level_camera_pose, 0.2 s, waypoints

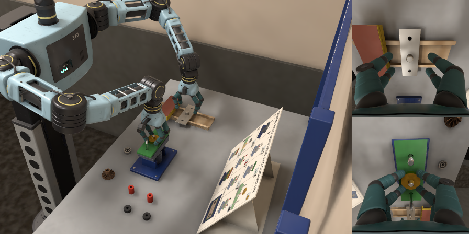R -70 911 999, 0 100 0, -90 0 44, 20, tips 19 -18 129, 19 19 130, -19 18 130, -19 -17 130. L 63 971 1268, 0 100 0, 90 0 -44, 68, tips 19 42 131, 19 -43 131, -19 -42 131, -19 42 131. Base. Camera 1035, 1 63 78, 100 -1 0
R483728500500600500410500544020t500500500i500500500m500500500r500500500 L516743567500600500590500456068t500500500i500500500m500500500r500500500 B500500500

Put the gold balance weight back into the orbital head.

R482723500500600500410500544041t500489501i500511501m500511501r500489501
